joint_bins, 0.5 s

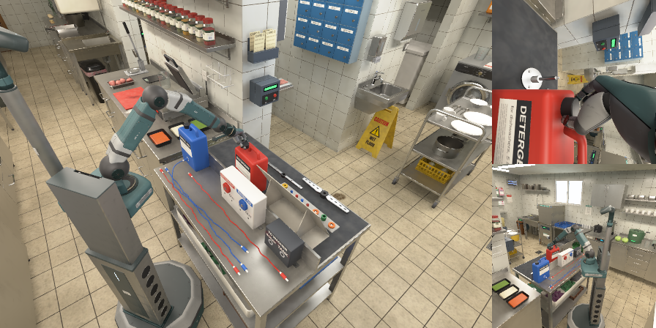R joints 35 36 98 -3 -48, 595 -390 265, 2 -56 -83, 100 3 0, 17, tips 17 28 123, 15 76 125, 7 45 63. Torso joints 812. Base. Camera -550 -802 1138, 72 26 -64, 34 -94 1

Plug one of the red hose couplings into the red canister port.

130 128 130 126 127 1 129 130 127 127 130 130 128 128 128 128 128 128 128
